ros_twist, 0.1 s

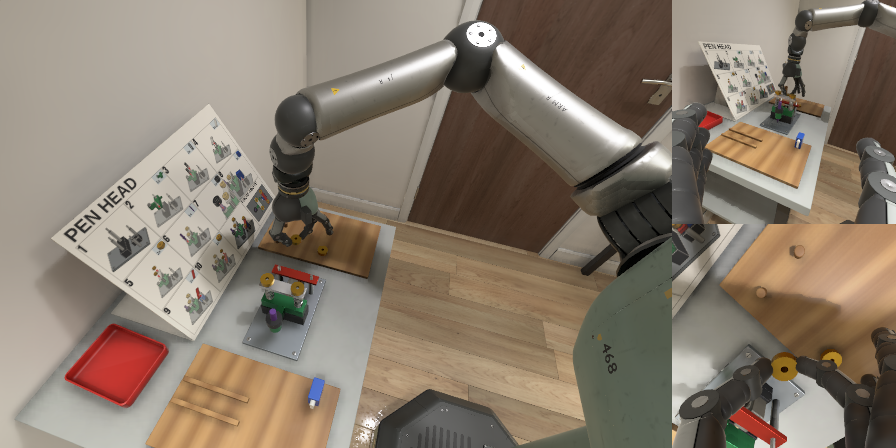R 613 -258 79, 1 0 -100, -64 -76 -1, 18, tips 0 -18 145, 23 81 144, 0 17 146, -23 78 145. L 445 312 225, 34 -94 -7, -94 -35 6, 126, tips 0 76 145, 23 -74 147, 0 -74 147, -23 -74 147. Base. Camera 435 167 642, 14 -65 -74, -96 -27 7

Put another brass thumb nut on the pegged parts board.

right_twist: {linear: {x: 0.002, y: -0.078, z: -0.129}, angular: {x: 0.00, y: 0.00, z: 0.00}}
right_gripper: {position: 0.003}
right_thumb: {thumb_x: 0.000, thumb_y: 0.000, thumb_z: 0.000}
right_index: {index_x: 0.000, index_y: 0.000, index_z: 0.000}
right_middle: {middle_x: 0.000, middle_y: 0.000, middle_z: 0.000}
right_ring: {ring_x: 0.000, ring_y: 0.000, ring_z: 0.000}
left_twist: {linear: {x: 0.000, y: 0.000, z: 0.000}, angular: {x: 0.00, y: 0.00, z: 0.00}}
left_gripper: {position: 0.126}
left_thumb: {thumb_x: 0.000, thumb_y: 0.000, thumb_z: 0.000}
left_index: {index_x: 0.000, index_y: 0.000, index_z: 0.000}
left_middle: {middle_x: 0.000, middle_y: 0.000, middle_z: 0.000}
left_ring: {ring_x: 0.000, ring_y: 0.000, ring_z: 0.000}
cmd_vel: {linear: {x: 0.000, y: 0.000}, angular: {z: 0.00}}
